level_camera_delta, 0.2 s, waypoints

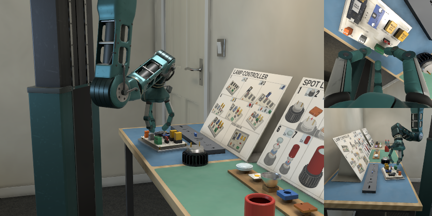R -22 299 1343, 3 100 3, 45 1 -89, 36, tips 0 -27 152, 22 13 152, -23 13 152. Base. Camera 378, 0 17 99, 100 1 0

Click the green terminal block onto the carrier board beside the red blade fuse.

R492489506510484495529t500485500i514508500m486508500 B500500500
